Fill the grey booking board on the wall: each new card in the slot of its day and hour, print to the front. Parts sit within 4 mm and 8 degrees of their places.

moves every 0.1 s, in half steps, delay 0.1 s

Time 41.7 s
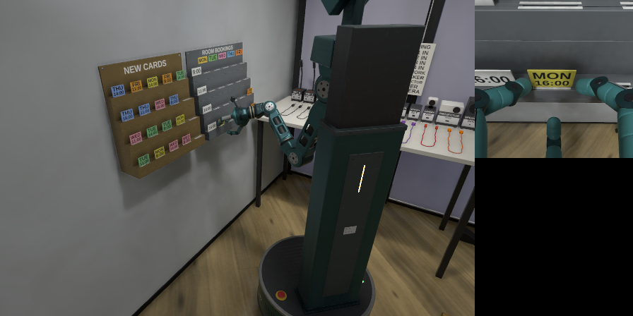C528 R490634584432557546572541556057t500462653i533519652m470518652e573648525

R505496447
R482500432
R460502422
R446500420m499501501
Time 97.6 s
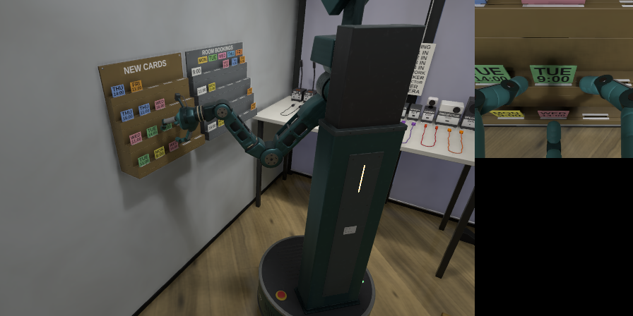C528 R437613518432557546572541556068t500458652i537521653m464521652e536634502

R493500508
R497500503
hold
hold
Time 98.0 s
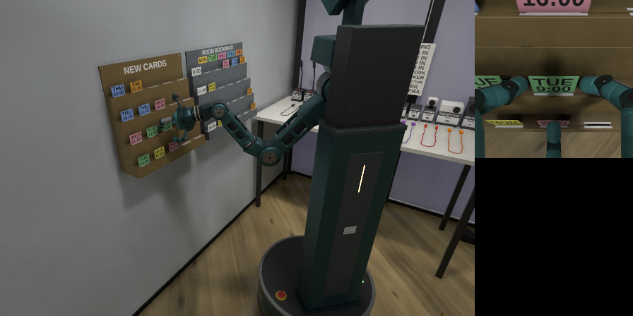C528 R435613520432557546572541556068t500458652i537521653m464521652e535633503

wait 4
R502500501
hold
hold
hold
Rt500505500i496497500m504498501
hold
Rt500505500
Rt500501500i499499500m501499500
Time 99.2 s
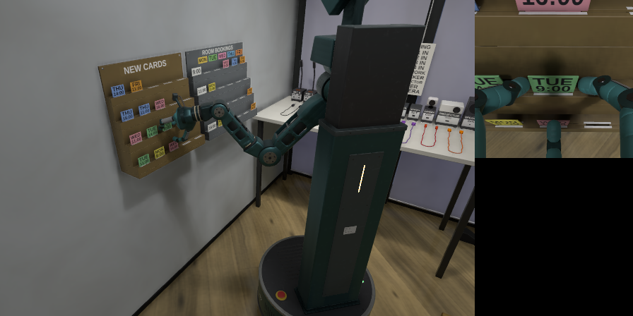C528 R435613520432557546572541556062t500461652i534520653m466520653e535633503

Rt500503499i497498499m503498499
hold
R500496500m503498499
R500490500t500502500
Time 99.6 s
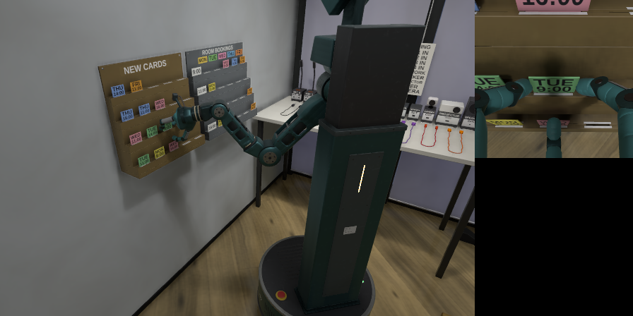C528 R435613520432557546572541556056t500463652i532519652m469518652e535633503

R500478500
R500464500
R501454498
R503448497
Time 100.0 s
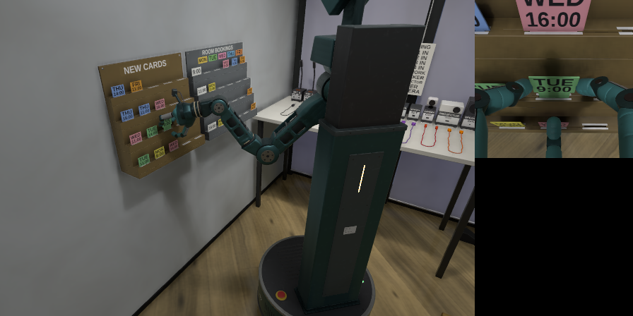C528 R435608520432557546572541556055t500463652i532519652m470517652e533631503

R510450501
R521460508
R535466523
R548466543
